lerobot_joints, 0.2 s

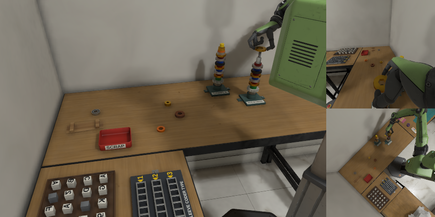R joints -43 117 88 57 108, 413 -348 266, -37 43 -83, 76 65 0, 28, tips 17 17 111, 16 76 111, 6 45 63, -11 43 56. Torso joints 727. Base. Camera -198 673 704, 66 -50 -56, -61 -79 -2
{"j1.pos": -43.4, "j2.pos": 116.5, "j3.pos": 87.9, "j4.pos": 57.3, "j5.pos": 108.3, "grip.pos": 30, "thumb_x.pos": 16.9, "thumb_y.pos": 17.1, "thumb_z.pos": 110.9, "index_x.pos": 15.6, "index_y.pos": 76.4, "index_z.pos": 111.0, "middle_x.pos": 6.3, "middle_y.pos": 44.7, "middle_z.pos": 63.3, "ring_x.pos": -10.7, "ring_y.pos": 43.1, "ring_z.pos": 55.9, "t1.pos": 727.2, "forward.pos": 0.0, "left.pos": 0.0, "turn_left.pos": 0.0}

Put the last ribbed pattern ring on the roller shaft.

{"j1.pos": -43.3, "j2.pos": 116.5, "j3.pos": 88.2, "j4.pos": 57.0, "j5.pos": 108.3, "grip.pos": 14, "thumb_x.pos": 17.3, "thumb_y.pos": 24.2, "thumb_z.pos": 109.7, "index_x.pos": 16.1, "index_y.pos": 69.2, "index_z.pos": 109.1, "middle_x.pos": 6.3, "middle_y.pos": 44.7, "middle_z.pos": 63.2, "ring_x.pos": -10.8, "ring_y.pos": 43.1, "ring_z.pos": 55.9, "t1.pos": 727.3, "forward.pos": 0.0, "left.pos": 0.0, "turn_left.pos": 0.0}
